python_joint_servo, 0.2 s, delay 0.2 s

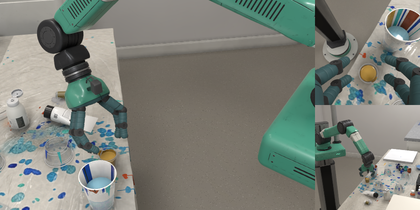R joints -22 61 74 21 75 -64, 472 260 84, -56 15 -81, 27 96 0, 58, tips 18 -37 146, 18 37 147, -18 37 147, -18 -37 147. Torso joints 792. Camera 36 657 658, 46 -62 -63, -81 -59 0
arm.servo_j([-0.381, 1.068, 1.298, 0.373, 1.315, -1.115])
arm.gripper.move(0.058)
arm.move_thumb(0.018, -0.037, 0.146)
arm.move_index(0.018, 0.037, 0.147)
arm.move_middle(-0.018, 0.037, 0.147)
arm.move_ring(-0.018, -0.037, 0.147)
torso.move(0.792)

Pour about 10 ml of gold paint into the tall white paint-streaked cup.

arm.servo_j([-0.394, 1.110, 1.328, 0.389, 1.244, -1.135])
arm.gripper.move(0.053)
arm.move_thumb(0.018, -0.035, 0.147)
arm.move_index(0.018, 0.035, 0.146)
arm.move_middle(-0.018, 0.035, 0.146)
arm.move_ring(-0.018, -0.035, 0.146)
